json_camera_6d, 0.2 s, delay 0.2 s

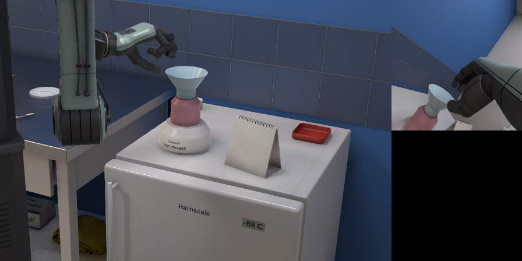R -91 -188 1703, 59 54 61, 63 -77 8, 34, tips 20 30 149, 31 83 150, 8 83 150, -13 48 80. Base. Camera 731, 3 -93 -37
{"arm": {"position": [-0.091, -0.188, 1.703], "rotation": [-0.512, -0.333, 0.792, 0.629, -0.773, 0.082], "gripper": 0.034, "thumb": [0.020, 0.030, 0.149], "index": [0.031, 0.083, 0.150], "middle": [0.008, 0.083, 0.150], "ring": [-0.013, 0.048, 0.080]}, "base": [0.000, 0.000, 0.000]}

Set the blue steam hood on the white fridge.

{"arm": {"position": [-0.079, -0.160, 1.731], "rotation": [-0.512, -0.333, 0.792, 0.629, -0.773, 0.082], "gripper": 0.020, "thumb": [0.020, 0.037, 0.149], "index": [0.031, 0.075, 0.150], "middle": [0.008, 0.075, 0.150], "ring": [-0.014, 0.048, 0.080]}, "base": [0.000, 0.000, 0.000]}
